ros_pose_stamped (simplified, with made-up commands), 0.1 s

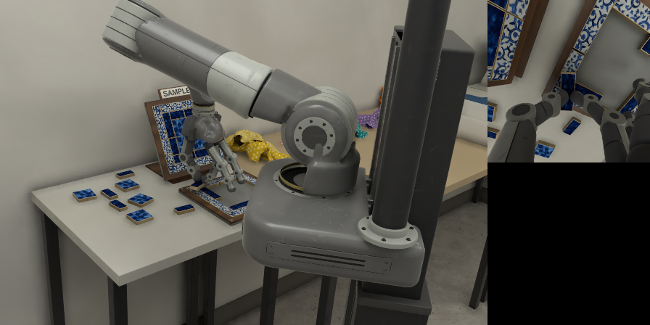R 371 -433 859, 0 0 -100, -97 26 0, 2, tips 0 -13 176, 30 107 170, 0 13 178, -30 107 170. Base. Camera 53 917 1482, 14 -91 -39, -98 -17 6
pose: {position: {x: 0.3706, y: -0.4327, z: 0.8593}, orientation: {x: -0.608, y: 0.794, z: 0.001, w: 0.000}}
gripper: {position: 0.0020}
thumb: {thumb_x: 0.0000, thumb_y: -0.0128, thumb_z: 0.1759}
index: {index_x: 0.0303, index_y: 0.1068, index_z: 0.1701}
middle: {middle_x: 0.0000, middle_y: 0.0125, middle_z: 0.1781}
ring: {ring_x: -0.0303, ring_y: 0.1066, ring_z: 0.1697}
base: {forward: 0.0000, left: 0.0000, turn_left: 0.000}

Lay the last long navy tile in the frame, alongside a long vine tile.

pose: {position: {x: 0.3293, y: -0.4707, z: 0.8592}, orientation: {x: -0.514, y: 0.858, z: -0.003, w: -0.002}}
gripper: {position: 0.0000}
thumb: {thumb_x: 0.0000, thumb_y: -0.0095, thumb_z: 0.1744}
index: {index_x: 0.0303, index_y: 0.1069, index_z: 0.1701}
middle: {middle_x: 0.0000, middle_y: 0.0066, middle_z: 0.1758}
ring: {ring_x: -0.0303, ring_y: 0.1065, ring_z: 0.1698}
